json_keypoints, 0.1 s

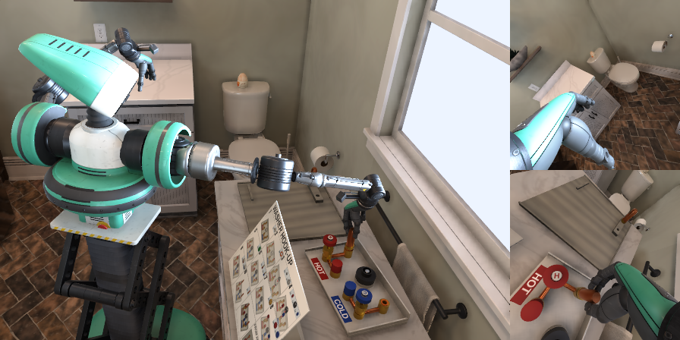R 201 -775 925, -28 -14 -95, 85 42 -31, 23, tips 15 26 125, 24 63 126, 7 65 125, -10 40 66, -21 39 60. L 490 83 1237, 0 0 -100, -100 0 0, 96, tips 15 12 123, 21 -106 124, 4 -106 125, -13 -107 122, -28 -104 102. Base. Camera -918 -646 1884, 81 16 -56, 22 -97 4
{"right": {"points": [234.4, -758.0, 1038.6, 182.6, -784.4, 931.4, 219.7, -766.2, 917.8], "thumb": [15.1, 25.8, 124.7], "index": [24.3, 63.3, 126.2], "middle": [6.6, 65.2, 125.2], "ring": [-10.2, 40.2, 65.7], "little": [-21.5, 39.3, 59.6]}, "left": {"points": [490.1, 83.0, 1357.1, 431.9, 82.7, 1237.2, 547.9, 82.8, 1236.9], "thumb": [15.1, 12.0, 123.1], "index": [21.1, -105.7, 124.2], "middle": [4.0, -106.2, 125.3], "ring": [-12.5, -106.9, 121.6], "little": [-28.1, -104.4, 102.2]}, "base": [0.0, 0.0, 0.000]}

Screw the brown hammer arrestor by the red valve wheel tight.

{"right": {"points": [234.1, -759.4, 1039.2, 188.7, -780.8, 929.4, 211.9, -770.3, 921.0], "thumb": [15.0, 33.8, 122.7], "index": [23.4, 60.3, 124.2], "middle": [6.6, 58.3, 123.4], "ring": [-10.2, 40.2, 62.7], "little": [-20.5, 39.3, 56.6]}, "left": {"points": [489.8, 82.7, 1357.2, 431.5, 82.5, 1237.3, 547.5, 82.6, 1237.1]}}
